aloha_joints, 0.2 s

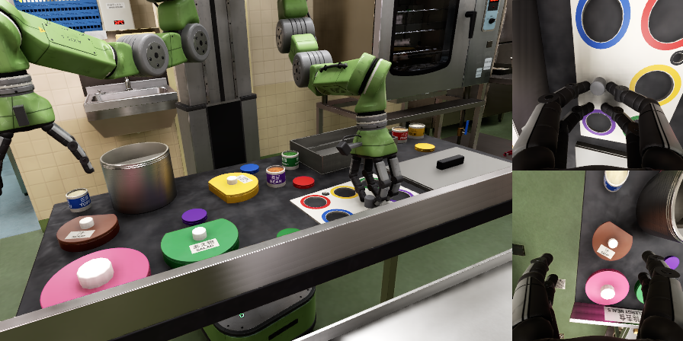R joints 60 -17 89 37 125 142 -26, 293 -565 157, 0 0 -100, 0 100 0, 126, tips 18 -74 147, 18 74 147, -18 74 147, -18 -74 147. L joints -21 10 37 52 32 -108 48, 578 21 24, 17 -2 -98, -98 11 -17, 21, tips 18 19 147, 18 -18 147, -18 -13 147, -18 13 147. Torso joints 778. Base. Camera 991 -528 376, -79 48 -39, 54 84 -7
[-0.359, 0.170, 0.652, 0.905, 0.564, -1.888, 0.844, 0.17, 0.018, 0.019, 0.147, 0.018, -0.018, 0.147, -0.018, -0.013, 0.147, -0.018, 0.013, 0.147, 1.051, -0.289, 1.561, 0.650, 2.175, 2.483, -0.450, 1.00, 0.018, -0.074, 0.147, 0.018, 0.074, 0.147, -0.018, 0.074, 0.147, -0.018, -0.074, 0.147, 0.778, 0.000, 0.000, 0.000]

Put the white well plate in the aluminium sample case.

[-0.361, 0.168, 0.654, 0.905, 0.562, -1.888, 0.853, 0.10, 0.018, 0.013, 0.145, 0.018, -0.008, 0.143, -0.018, -0.005, 0.144, -0.018, 0.006, 0.144, 1.051, -0.289, 1.561, 0.650, 2.175, 2.483, -0.450, 1.00, 0.018, -0.074, 0.147, 0.018, 0.074, 0.147, -0.018, 0.074, 0.147, -0.018, -0.074, 0.147, 0.778, 0.000, 0.000, 0.000]
